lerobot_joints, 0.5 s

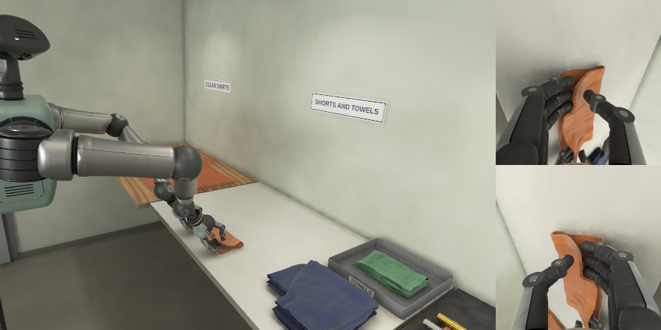R joints 84 11 -124 83 -41 -40 -23, 659 -49 44, 63 -1 -77, -77 -2 -63, 12, tips 0 -16 145, 23 14 147, 0 14 146, -23 14 147. L joints 81 28 -119 92 -34 -44 -37, 650 139 45, 64 1 -77, 77 0 64, 15, tips 0 17 145, 23 -15 146, 0 -16 146, -23 -15 147. Torso joints 805. Base. Camera 98 -1042 722, 54 79 -30, 83 -55 5
{"right_j1.pos": 83.8, "right_j2.pos": 11.2, "right_j3.pos": -123.6, "right_j4.pos": 82.8, "right_j5.pos": -41.2, "right_j6.pos": -39.6, "right_j7.pos": -23.1, "right_grip.pos": 10, "right_thumb_x.pos": 0.0, "right_thumb_y.pos": -16.3, "right_thumb_z.pos": 144.8, "right_index_x.pos": 23.0, "right_index_y.pos": 13.8, "right_index_z.pos": 146.6, "right_middle_x.pos": 0.0, "right_middle_y.pos": 13.8, "right_middle_z.pos": 146.1, "right_ring_x.pos": -23.0, "right_ring_y.pos": 14.2, "right_ring_z.pos": 146.6, "left_j1.pos": 81.0, "left_j2.pos": 28.2, "left_j3.pos": -119.4, "left_j4.pos": 92.1, "left_j5.pos": -33.9, "left_j6.pos": -43.6, "left_j7.pos": -37.4, "left_grip.pos": 12, "left_thumb_x.pos": 0.0, "left_thumb_y.pos": 17.0, "left_thumb_z.pos": 144.7, "left_index_x.pos": 23.0, "left_index_y.pos": -15.4, "left_index_z.pos": 146.3, "left_middle_x.pos": 0.0, "left_middle_y.pos": -15.5, "left_middle_z.pos": 146.5, "left_ring_x.pos": -23.0, "left_ring_y.pos": -15.0, "left_ring_z.pos": 146.7, "t1.pos": 804.9, "forward.pos": 0.0, "left.pos": 0.0, "turn_left.pos": 0.0}

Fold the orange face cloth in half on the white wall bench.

{"right_j1.pos": 84.1, "right_j2.pos": 12.0, "right_j3.pos": -123.0, "right_j4.pos": 85.8, "right_j5.pos": -43.0, "right_j6.pos": -41.4, "right_j7.pos": -21.4, "right_grip.pos": 18, "right_thumb_x.pos": 0.0, "right_thumb_y.pos": -22.4, "right_thumb_z.pos": 144.8, "right_index_x.pos": 23.0, "right_index_y.pos": 21.4, "right_index_z.pos": 146.6, "right_middle_x.pos": 0.0, "right_middle_y.pos": 21.2, "right_middle_z.pos": 146.3, "right_ring_x.pos": -23.0, "right_ring_y.pos": 20.7, "right_ring_z.pos": 146.6, "left_j1.pos": 81.2, "left_j2.pos": 29.2, "left_j3.pos": -119.1, "left_j4.pos": 94.9, "left_j5.pos": -35.1, "left_j6.pos": -45.3, "left_j7.pos": -36.3, "left_grip.pos": 21, "left_thumb_x.pos": 0.0, "left_thumb_y.pos": 24.4, "left_thumb_z.pos": 144.8, "left_index_x.pos": 23.0, "left_index_y.pos": -22.0, "left_index_z.pos": 146.3, "left_middle_x.pos": 0.0, "left_middle_y.pos": -22.0, "left_middle_z.pos": 146.5, "left_ring_x.pos": -23.0, "left_ring_y.pos": -22.7, "left_ring_z.pos": 146.8, "t1.pos": 804.9, "forward.pos": 0.0, "left.pos": 0.1, "turn_left.pos": 0.0}
